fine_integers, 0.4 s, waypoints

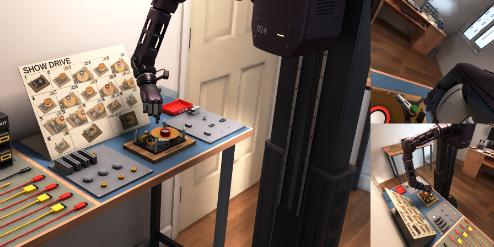R 191 -377 108, 6 19 -98, 31 93 20, 0, tips 18 37 67, 15 40 105, 6 37 62, -8 34 56, -18 33 50. Base. Camera 1019 792 754, -57 -71 -41, -79 61 6
19106,-37740,10769,4907,30585,3124,0,1759,3709,6739,1480,4040,10460,559,3686,6211,-835,3364,5554,-1834,3295,4998,0,0,0

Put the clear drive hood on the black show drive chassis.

18440,-38043,10746,4894,30510,3176,0,1755,3719,6740,1416,4035,10498,561,3686,6201,-870,3395,5597,-1826,3297,4989,-8512,-2341,-1575
